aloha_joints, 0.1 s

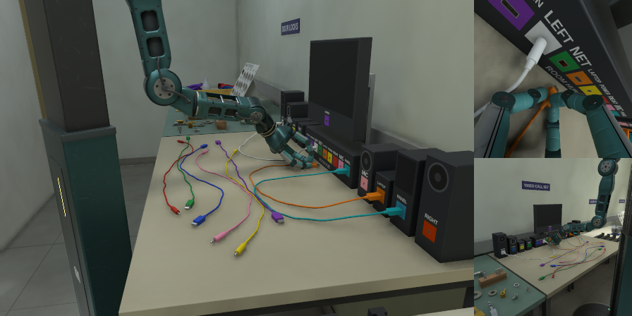R joints 20 -2 81 24 -39 61, 492 -181 870, 51 -62 -59, -48 -78 40, 8, tips 0 -17 152, 3 2 146, -15 9 152. Torso joints 824. Base. Camera -306 -850 1210, 58 75 -30, 79 -62 -3
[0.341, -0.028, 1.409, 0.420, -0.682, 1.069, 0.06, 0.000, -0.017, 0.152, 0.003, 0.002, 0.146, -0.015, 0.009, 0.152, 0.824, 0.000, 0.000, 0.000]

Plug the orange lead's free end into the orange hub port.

[0.341, -0.027, 1.407, 0.418, -0.680, 1.070, 0.00, 0.000, -0.010, 0.149, 0.008, 0.004, 0.148, -0.006, 0.003, 0.148, 0.824, 0.000, 0.000, 0.000]
